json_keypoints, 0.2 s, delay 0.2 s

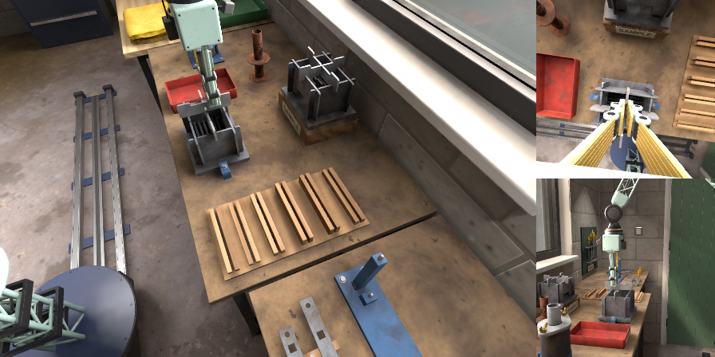R 751 171 974, 0 1 -100, 0 -100 -1, 4. Camera 679 -438 1429, 19 55 -81, 93 -37 -3
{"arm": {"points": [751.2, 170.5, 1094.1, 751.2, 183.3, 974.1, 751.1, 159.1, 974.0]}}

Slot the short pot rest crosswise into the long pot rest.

{"arm": {"points": [750.7, 169.4, 1073.7, 751.0, 180.9, 953.8, 751.0, 160.9, 953.5]}}
